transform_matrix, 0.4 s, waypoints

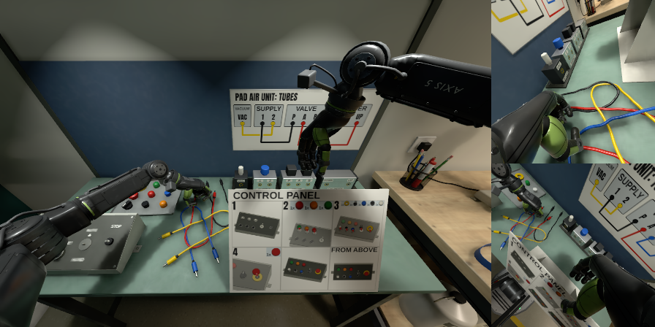R 430 -164 325, -50 0 -86, 84 24 -49, 45, tips 15 17 124, 21 77 125, 4 77 125, -13 77 122, -27 80 109. L 548 189 39, -17 -12 -98, -60 80 1, 11, tips 17 -29 107, 18 -65 107, 6 -43 74, -10 -40 66, -21 -39 60. Base. Head 0 37. Camera 112 1 577, 80 0 -60, 1 -100 0
right matrix: -0.212 0.838 -0.503 0.430 0.970 0.244 -0.001 -0.164 0.122 -0.488 -0.864 0.325; gripper: 0.045; thumb: 0.015 0.017 0.124; index: 0.021 0.077 0.125; middle: 0.004 0.077 0.125; ring: -0.013 0.077 0.122; little: -0.027 0.080 0.109
left matrix: -0.782 -0.599 -0.175 0.548 -0.587 0.801 -0.118 0.189 0.211 0.010 -0.978 0.039; gripper: 0.011; thumb: 0.017 -0.029 0.107; index: 0.018 -0.065 0.107; middle: 0.006 -0.043 0.074; ring: -0.010 -0.040 0.066; little: -0.021 -0.039 0.060
base: 0.000 0.000 0.000
head: 0.006 0.645

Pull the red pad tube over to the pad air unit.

right matrix: -0.212 0.838 -0.503 0.429 0.969 0.245 0.000 -0.164 0.124 -0.487 -0.864 0.325; middle: 0.005 0.077 0.125; little: -0.027 0.079 0.109
left matrix: -0.728 -0.668 -0.153 0.541 -0.655 0.744 -0.132 0.193 0.202 0.004 -0.979 0.000; thumb: 0.017 -0.028 0.107; index: 0.018 -0.066 0.107
